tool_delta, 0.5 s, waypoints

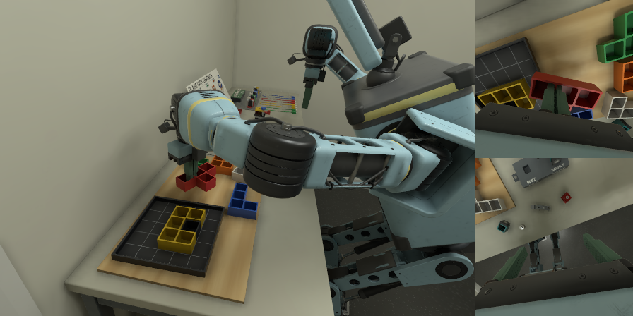R 278 252 912, 0 100 0, 32 0 95, 110. L -106 401 582, 0 100 1, 65 -1 76, 3. Base. Camera 1290, 3 49 87, 100 -6 0

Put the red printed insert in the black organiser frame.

R500500500 L517436502499500598497
